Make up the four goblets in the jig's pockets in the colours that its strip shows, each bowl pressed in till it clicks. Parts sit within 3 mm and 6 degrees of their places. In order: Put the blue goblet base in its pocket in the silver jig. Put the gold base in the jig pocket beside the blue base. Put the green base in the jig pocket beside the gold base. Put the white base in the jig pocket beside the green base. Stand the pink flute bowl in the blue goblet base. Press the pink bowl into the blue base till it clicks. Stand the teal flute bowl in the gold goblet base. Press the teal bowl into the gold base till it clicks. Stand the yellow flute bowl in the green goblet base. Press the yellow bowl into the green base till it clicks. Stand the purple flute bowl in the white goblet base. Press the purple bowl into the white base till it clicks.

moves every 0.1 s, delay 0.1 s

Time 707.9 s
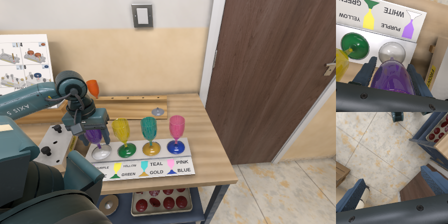C539 R602533264499600500416500555110e611491192 L441597329500600502400501490060e383552281 E535538

hold
L498513499498500500511
L498508499
L499497499
L499484499
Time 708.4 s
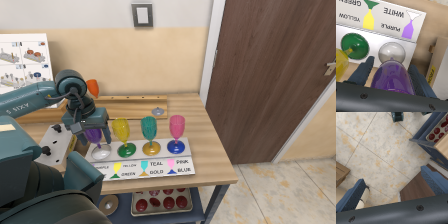C539 R602533264500600500416500555110e612490192 L441597329501600500400501490071e383552280 E535538

L500468500
L500457500e502489509
L500454501e502481511
L500455501e502480512
L500461500500500501500e503484512
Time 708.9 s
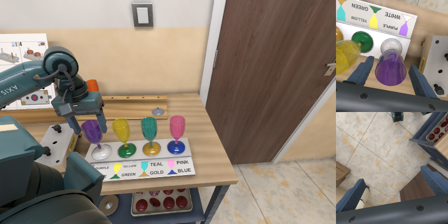C539 R602533264500600499416500555110e612490191 L441576328501600500400501490071e384546285 E535538

L500469500e503489511
L500479500e501491507
L500487500
hold
hold
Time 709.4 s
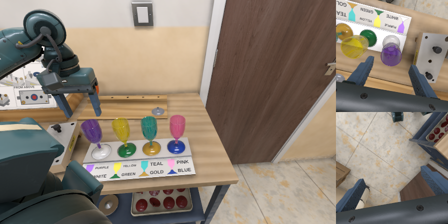C539 R602533264500600499416500555110e612490192 L441566328500600500400500490071e385542288 E535538

L500500500
hold
hold
hold
hold
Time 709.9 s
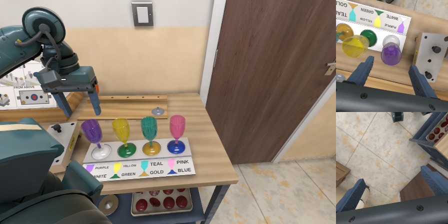C539 R602533264500600499416500555110e612490192 L441566328500600500400500490071e385542288 E535538

hold
hold
hold
hold
hold
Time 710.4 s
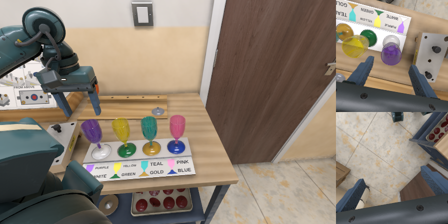C539 R602533264500600499416500555110e612490192 L441566328500600500400500490071e385542288 E535538

done
